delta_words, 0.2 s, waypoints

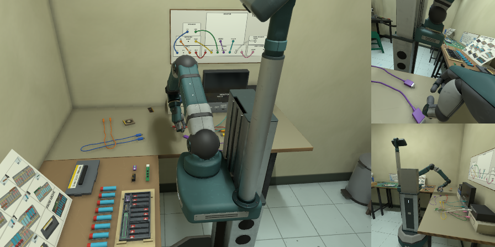R 7 753 1187, 39 92 -11, -23 -2 -97, 5, tips 17 28 106, 19 53 107, 6 43 74. Base. Camera 1633, 1 51 86, 100 -2 0

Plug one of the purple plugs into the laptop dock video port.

R right 0 close 5t500505501i500497501m500501501 B500500500
